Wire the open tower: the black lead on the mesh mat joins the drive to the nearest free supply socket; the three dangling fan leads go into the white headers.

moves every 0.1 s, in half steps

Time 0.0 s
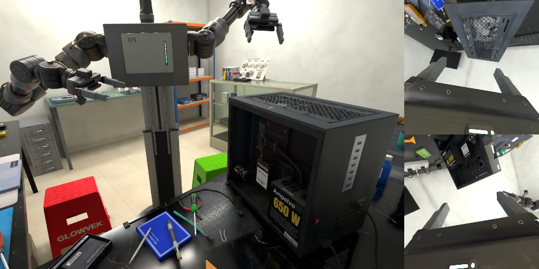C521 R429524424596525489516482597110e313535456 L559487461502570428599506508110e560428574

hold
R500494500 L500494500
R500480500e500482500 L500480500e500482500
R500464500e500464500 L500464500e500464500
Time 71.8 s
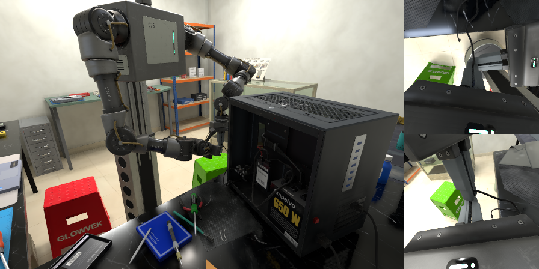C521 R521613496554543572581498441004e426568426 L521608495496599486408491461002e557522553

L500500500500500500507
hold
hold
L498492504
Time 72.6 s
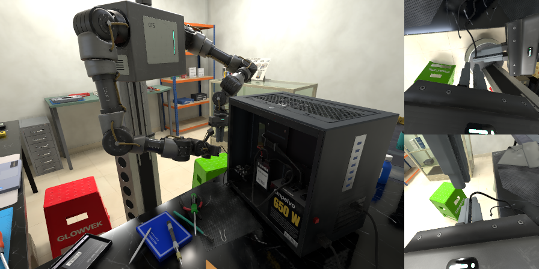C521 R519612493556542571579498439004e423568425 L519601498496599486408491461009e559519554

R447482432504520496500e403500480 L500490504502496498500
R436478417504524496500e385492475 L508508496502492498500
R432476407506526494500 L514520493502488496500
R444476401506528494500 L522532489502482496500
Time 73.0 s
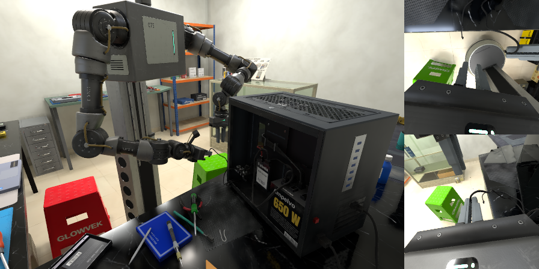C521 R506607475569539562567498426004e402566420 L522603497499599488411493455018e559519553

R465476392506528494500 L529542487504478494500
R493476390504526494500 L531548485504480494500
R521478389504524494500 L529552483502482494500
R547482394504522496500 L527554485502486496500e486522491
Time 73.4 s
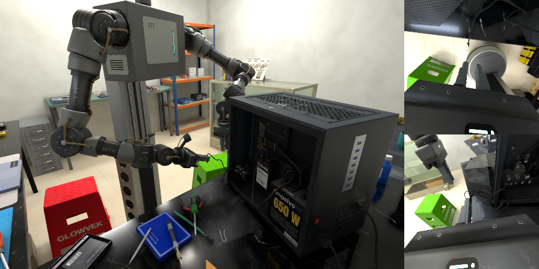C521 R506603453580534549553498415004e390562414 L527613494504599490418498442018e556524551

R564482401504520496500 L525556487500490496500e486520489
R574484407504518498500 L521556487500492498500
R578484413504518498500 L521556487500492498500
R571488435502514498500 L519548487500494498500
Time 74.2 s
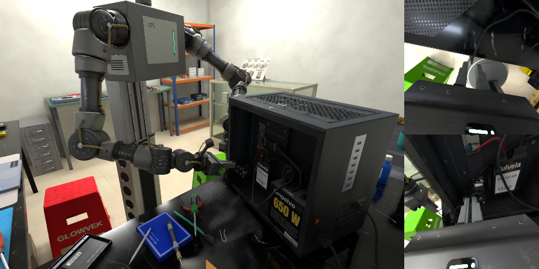C521 R529599433587531538540500408004e407564409 L534631490506599492423500436018e551532547

R506500504
L500500500
hold
R500500500
hold
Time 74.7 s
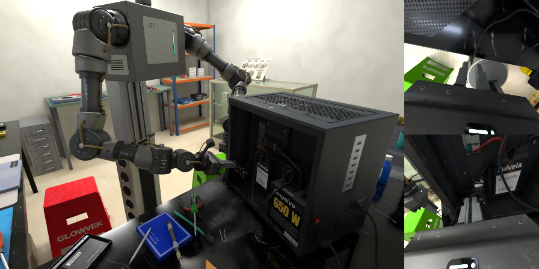C521 R530599433587531538539500408004e408564409 L534631490506599492423500436018e550532547

L500500500
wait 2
R502500502494500502500 L500506500
R506502502488500503500 L500512500500498500500
R510504504480500507500 L498522502
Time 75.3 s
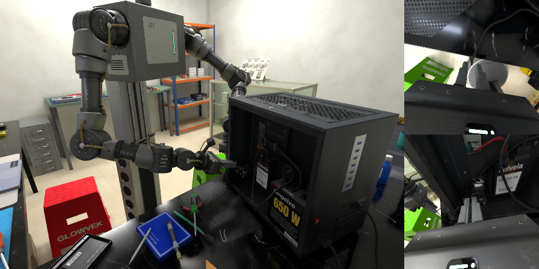C521 R530599433587533536540497408004e408564409 L534632490506599492423500436018e550532547

R514504507474500511500 L498530502
R520504511470500511500 L498536502
R523506513472500511500 L500534502500500498500
R527504513482500507500 L500526502
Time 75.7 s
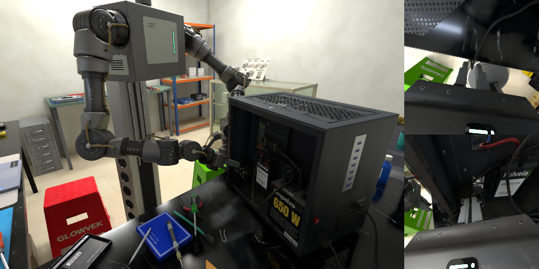C521 R534600435584546529541482410004e412565411 L534639490507599492424500436018e547536546

R528500511 L500518502
R522502511 L500508500500500500500
R516500507
R508502502
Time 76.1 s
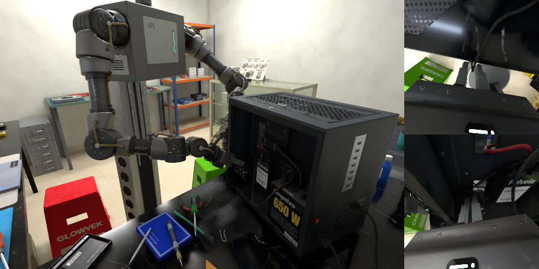C521 R539600437583548527541479411004e417565412 L534641490507599492424500435018e546537546

R502504502
R500506502
R500506502
R500504506
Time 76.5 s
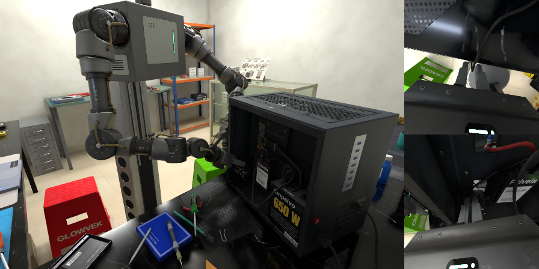C521 R539601437584548527541479411004e418565413 L534641490507599492424500435018e546537546

R502504510
R504504510
R506502508502500498500
R500500504514498495500
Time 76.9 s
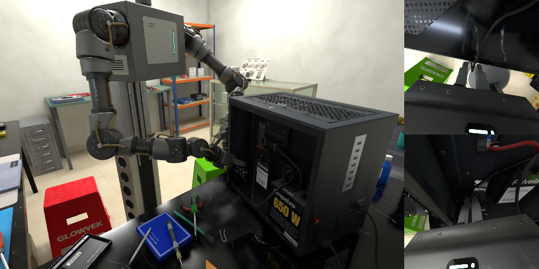C521 R540602438584548526540479411004e418566414 L534641490507599492424500435018e546537546

R500502502528498489500
R498502498535498485500
R498502496535498485500
R498502496526498489500
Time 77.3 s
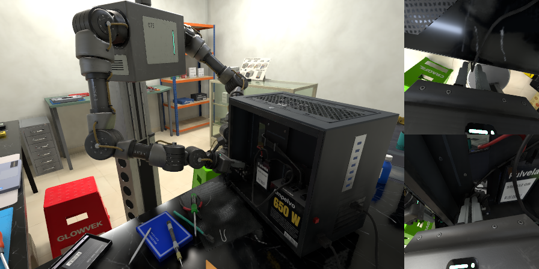C521 R539602437587533536540495408004e417566413 L534641490507599492424500435018e546537546

R498500496514500493500
R498500498506500496500
hold
hold
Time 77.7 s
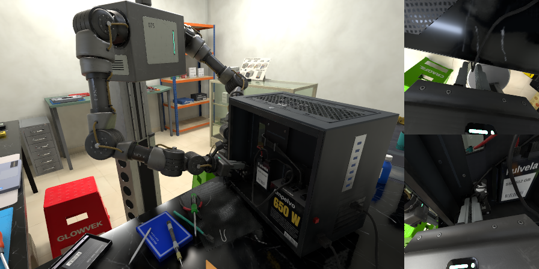C521 R539602437588527538540500408004e417565413 L534641490507599492424500435018e546537546

R500504498
R500510498
R500514500
R500518500
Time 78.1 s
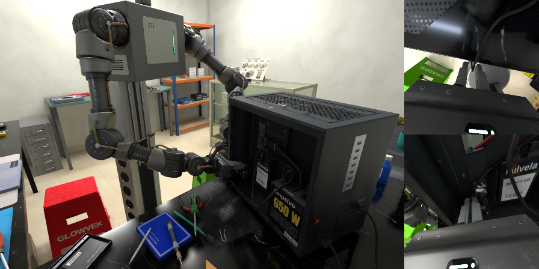C521 R539602437589526538540500408004e418565413 L534641490507599492424500435018e546537546

R500522500
R500524500
hold
hold
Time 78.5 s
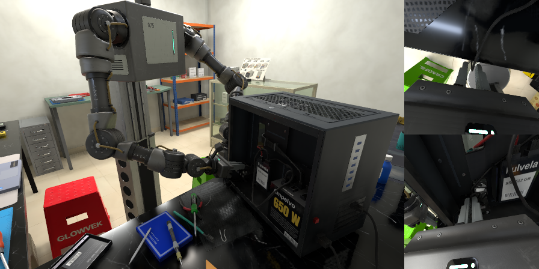C521 R539603437589525539540500408004e418565414 L533641490507599492424500435018e546537546

hold
R498516500 L502500498500500500482
R498510500498500504500
R498508500500500502500
R500504500500500500500
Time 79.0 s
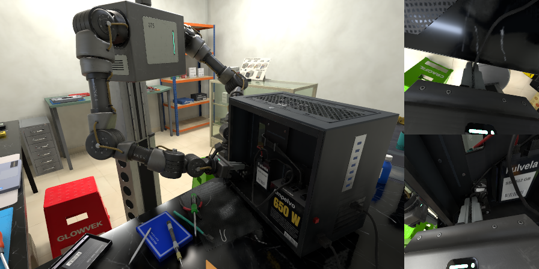C521 R539603437589525539540500408004e418566414 L534641490507599492424500435003e546537546

hold
R500502500500500500510
R500502500500500500507
hold
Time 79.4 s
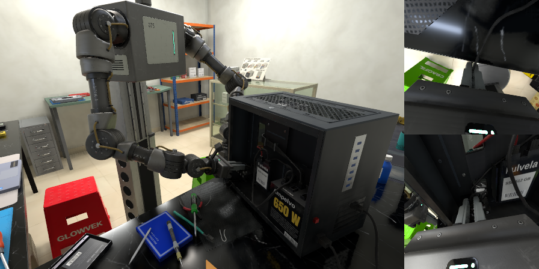C521 R539603437589524539540500408011e418566414 L534641490507599492424500435003e546537546

hold
R496502498
R482500493 L500490502e508490498
R463498486 L498478502
R433494479 L496458504
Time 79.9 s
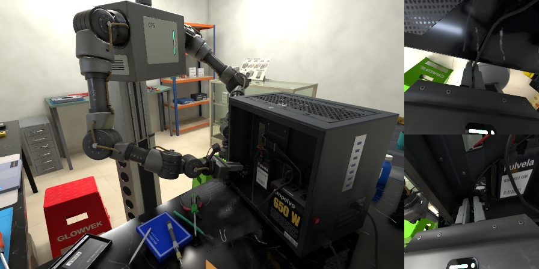C521 R536603435589525538540500408011e414565413 L534639490507599492424500435003e547535546

R409490482500502500503 L492444508500502500500
R405494516500504502500 L492434508
R417500556498506502500 L490434508502502500500
R434506587498508502500 L484436507502504502500e520472497
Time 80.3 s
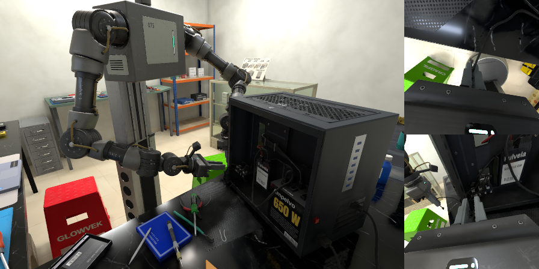C521 R517602438589526536538499407014e395564415 L532626491507599492423501436003e551531549

R450510598500508502500 L480440505e518472491
R459512604500510502500 L468446501500504500500
R469516605500510502500 L458452496500504500500
R481520609500510504500 L448458494502504500500e504488460
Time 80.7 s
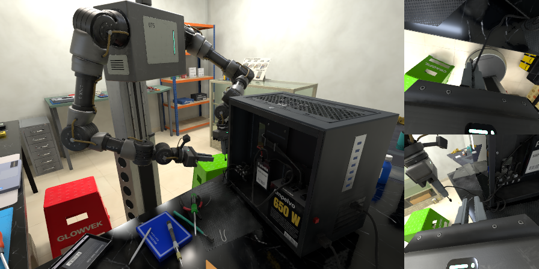C521 R508604459591528530531500405014e385564434 L526614492507599491421500439003e554527546

R493524608500508504500 L448464494502504500500e506478446
R505528608500508504500 L458474494500504500500e506476448
R510528601498508502500 L474484497e506480462
R508522582498508502500 L486492499
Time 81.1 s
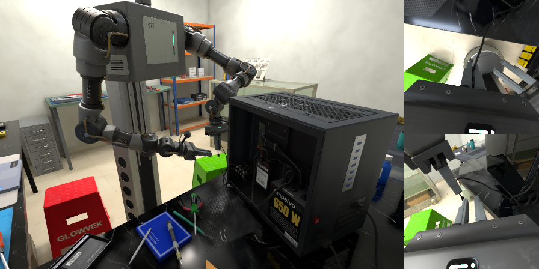C521 R508609479592530525527500404014e387564454 L517609491507599491420500440003e555522537

R506514554500506502500
R503508528
hold
hold
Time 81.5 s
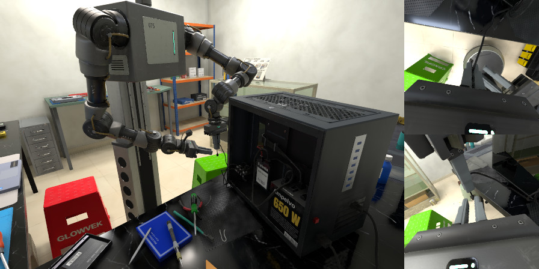C521 R509612489593531522523500403014e389564461 L516608491507599491420500440003e555522536

hold
L500500502500502500500
L500500502
hold
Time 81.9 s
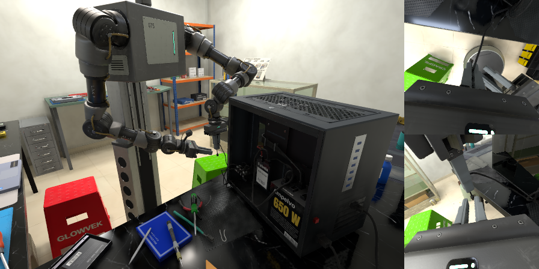C521 R509612489593531522523500403014e389564461 L516608491506599491419500441003e555522536

hold
R508504502492500494500
R520508505483500487500
R534508509479500483500
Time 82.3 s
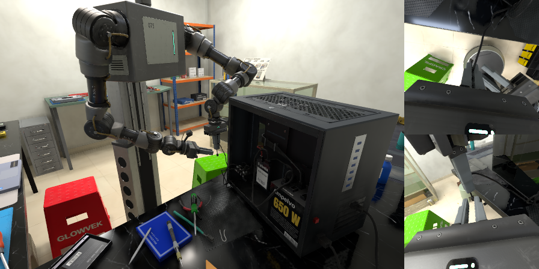C521 R511613489594528520523493403014e391564461 L516608491506599491419500441003e555522536

R540506510479500483500
R534504507
R520502505
R508500502500500500500
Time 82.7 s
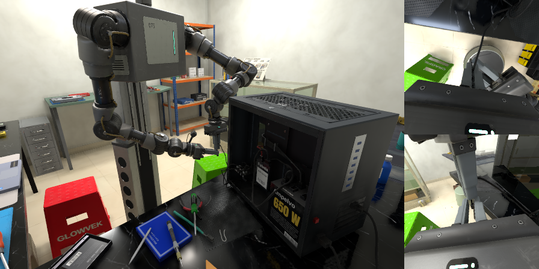C521 R518614491596523518522482404014e398565462 L516608491506599491419500441003e555522536

hold
hold
R500500500500500500486
hold
hold
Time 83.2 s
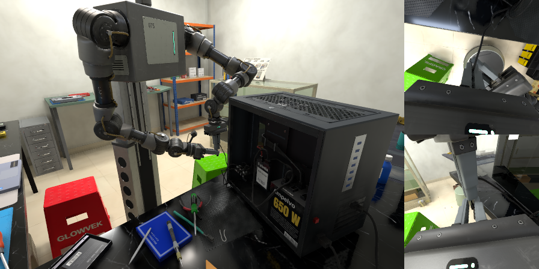C521 R518614491596522518522482404013e399565462 L516608491506599491419500441003e555522536

hold
hold
hold
hold
hold
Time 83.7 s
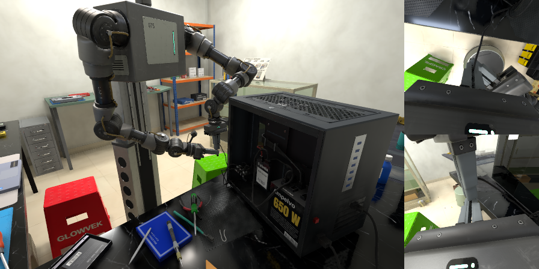C521 R518614491596522518522482404004e399565462 L516608491506599491419500441003e555522536

L500500500500500500510
L500500500500500500507
hold
hold
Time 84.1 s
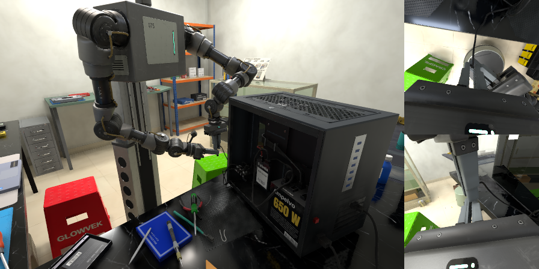C521 R518614491596522518522482404004e399565462 L516608491506599491419500441010e555522536

L498492502e502488490
L492476508e511470478
R494496492500498500500 L495458522498508498540e525444483
R481492477502498502500 L506442544494522496500e539430516
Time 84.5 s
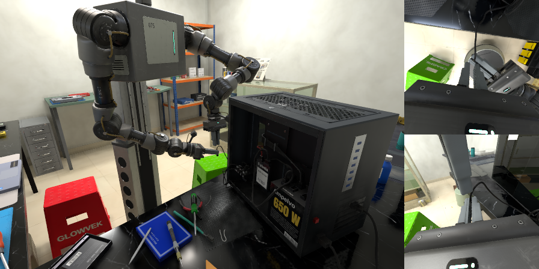C521 R518613491596522518523482404004e398565462 L515604493507599491418500443010e558516533

R462486456504496504500 L523438561490536496500e543436570
R443478435506492506500 L535448570486546495500e532460632
R436472415508490506500 L537460564486544493500e519482657
R440468403508490506500 L530472547488534493500
